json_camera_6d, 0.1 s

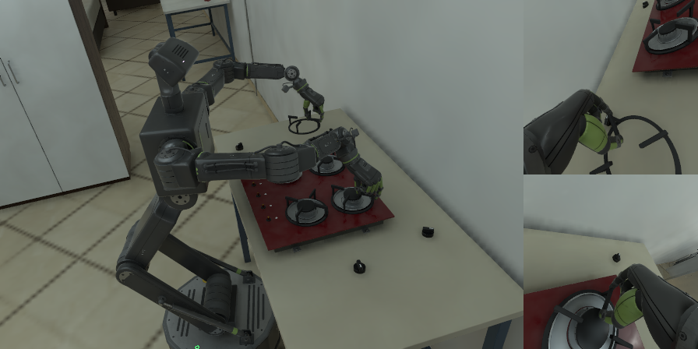R 353 64 1427, 8 81 58, 85 25 -46, 27, tips 14 17 125, 14 74 125, 6 45 63, -10 43 56, -22 42 51. L 235 -247 1897, 12 82 56, -86 -20 47, 27, tips 15 -17 124, 14 -72 125, 6 -45 63, -10 -42 56, -22 -42 51. Base. Camera 983, -11 -82 -56
{"right": {"position": [0.353, 0.064, 1.427], "rotation": [0.516, -0.531, 0.672, 0.853, 0.245, -0.461], "gripper": 0.027, "thumb": [0.014, 0.017, 0.125], "index": [0.014, 0.074, 0.125], "middle": [0.006, 0.045, 0.063], "ring": [-0.010, 0.043, 0.056], "little": [-0.022, 0.042, 0.051]}, "left": {"position": [0.235, -0.247, 1.897], "rotation": [-0.500, 0.537, -0.679, -0.858, -0.200, 0.473], "gripper": 0.027, "thumb": [0.015, -0.017, 0.124], "index": [0.014, -0.072, 0.125], "middle": [0.006, -0.045, 0.063], "ring": [-0.010, -0.042, 0.056], "little": [-0.022, -0.042, 0.051]}, "base": [0.000, 0.000, 0.000]}

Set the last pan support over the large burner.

{"right": {"position": [0.353, 0.059, 1.424], "rotation": [0.516, -0.531, 0.672, 0.853, 0.248, -0.459], "gripper": 0.030, "thumb": [0.014, 0.014, 0.125], "index": [0.014, 0.077, 0.125], "middle": [0.006, 0.044, 0.063], "ring": [-0.011, 0.042, 0.056], "little": [-0.021, 0.042, 0.051]}, "left": {"position": [0.219, -0.232, 1.843], "rotation": [-0.502, 0.531, -0.683, -0.858, -0.207, 0.470], "gripper": 0.012, "thumb": [0.017, -0.043, 0.118], "index": [0.018, -0.046, 0.117], "middle": [0.006, -0.045, 0.063], "ring": [-0.011, -0.042, 0.057], "little": [-0.021, -0.042, 0.051]}, "base": [0.000, 0.000, 0.000]}
